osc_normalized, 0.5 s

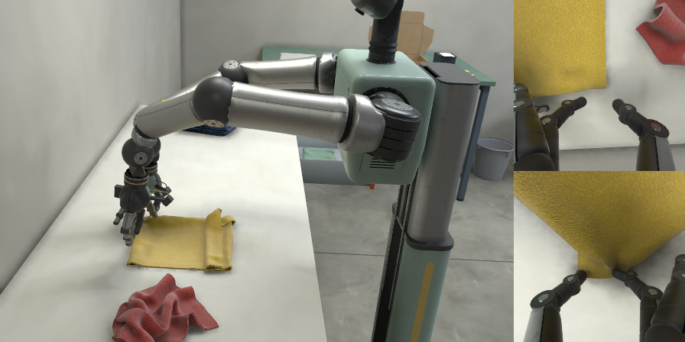R 663 -173 821, 4 -3 -100, 55 83 0, 37, tips 0 -28 145, 23 103 129, 0 26 146, -23 103 129. L 650 57 892, 10 0 -100, 15 99 2, 38, tips 0 29 145, 23 -101 131, 0 -27 147, -23 -103 129. Base. Camera 344 1246 1625, -1 -91 -41, -100 -1 5

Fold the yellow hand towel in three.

[-0.001, 0.003, -0.021, 0.000, 0.000, 0.000, 0.41, 0.000, 0.000, 0.000, 0.000, 0.000, 0.000, 0.000, 0.006, 0.002, 0.000, 0.000, 0.000, -0.009, 0.021, 0.027, 0.006, -0.004, -0.081, 0.39, 0.000, 0.000, 0.000, 0.000, 0.000, 0.000, 0.000, 0.000, 0.000, 0.000, 0.000, 0.000, 0.000, 0.000, 0.000]
